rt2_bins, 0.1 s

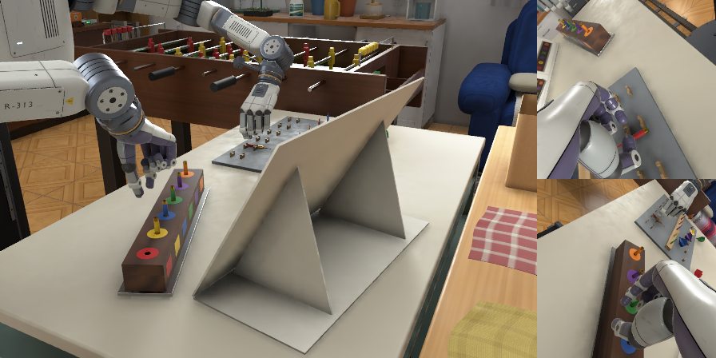R 414 -150 94, 0 0 -100, 4 100 0, 10, tips 15 29 124, 15 64 125, 6 43 74, -10 40 66, -22 39 60. L 469 305 33, 0 0 -100, 19 98 0, 7, tips 18 -31 106, 18 -63 108, 6 -43 74, -10 -40 66, -22 -39 60. Base. Camera 833 -863 448, -25 88 -40, 96 27 0

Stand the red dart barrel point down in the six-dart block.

0 128 128 128 128 128 128 230 128 128 128 128 128 128 128 128 128 128 128 128 128 128 128 127 128 122 128 128 128 235 128 128 128 128 128 128 128 128 128 128 128 128 128 128 128 128 128 128
